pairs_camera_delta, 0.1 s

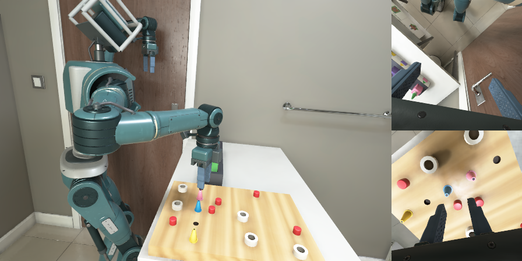R 25 157 683, -6 95 30, 42 -25 87, 35. L -236 -305 1105, -7 95 29, -45 -29 84, 110. Base. Camera 479, 7 -95 -29

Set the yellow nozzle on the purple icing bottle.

R: position x=-10 y=+27 z=-51 rotation rx=-0.7 ry=+0.3 rz=+0.3 | L: position x=+0 y=+0 z=+0 | base forward=+0 left=+0 turn_left=+0.0
